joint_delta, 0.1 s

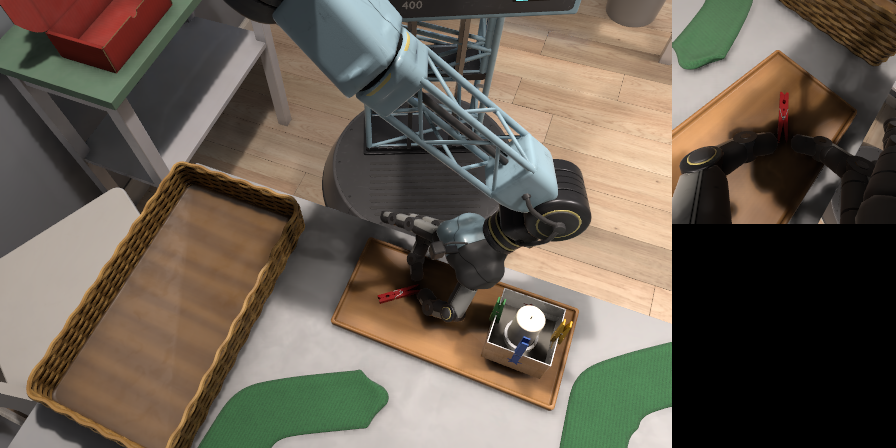R joints 32 66 55 119 -97 85 -116, 627 -56 17, 10 -61 -78, -96 -28 9, 15, tips 0 -20 158, 30 124 157, 0 19 161, -30 125 157. Torso joints 512. Camera 1000 -106 889, -49 -9 -87, -3 100 -9

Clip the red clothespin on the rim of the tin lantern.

R500500500500500500500493t500504500i500500501m500495499r500500500
